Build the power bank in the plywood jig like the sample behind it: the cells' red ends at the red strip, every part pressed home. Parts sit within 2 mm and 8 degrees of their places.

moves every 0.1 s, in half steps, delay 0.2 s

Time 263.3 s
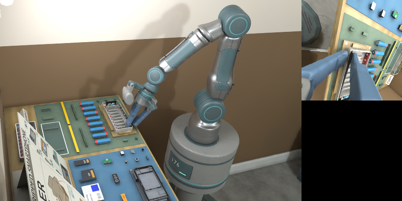C533 R504730552463590478415457468013e597607576

R498470514506498490500
R492480540519498469500
R485490561528498453500
R482492568532498448500
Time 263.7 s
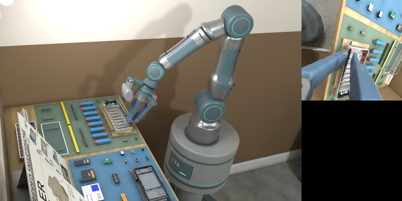C533 R503726556472594483412468465013e596607576

R488492556526500459500
R495494528515500480500
hold
hold
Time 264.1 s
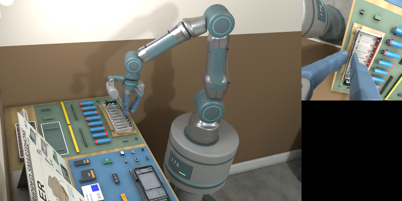C533 R500724566500600499408499462013e580608575

hold
R502500501
hold
hold
